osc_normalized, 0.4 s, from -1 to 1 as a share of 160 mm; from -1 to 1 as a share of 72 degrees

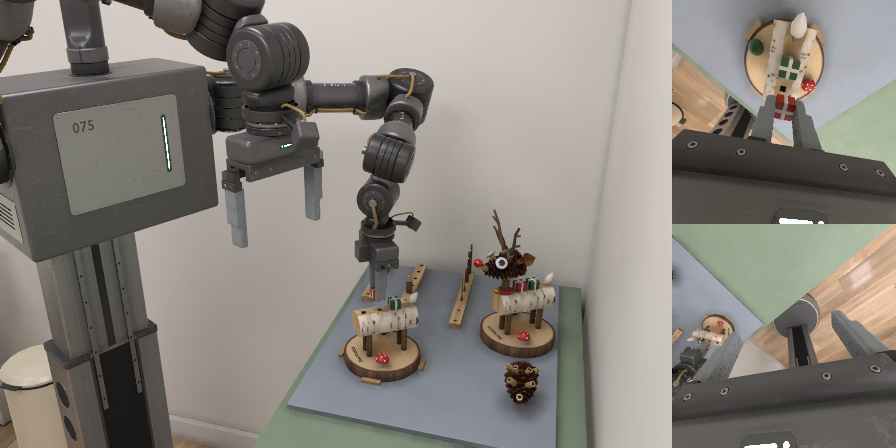R 528 3 1352, 0 0 -100, 0 -100 0, 110. L 350 393 1033, 0 0 -100, 88 -47 0, 21. Base. Camera 1123 -469 1662, -66 64 -38, 70 71 -2

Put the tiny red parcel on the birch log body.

[0.000, 0.000, 0.000, 0.000, 0.000, 0.000, -1.00, 0.001, 0.002, -0.031, 0.000, 0.000, 0.000, 0.71, 0.000, 0.000, 0.000]
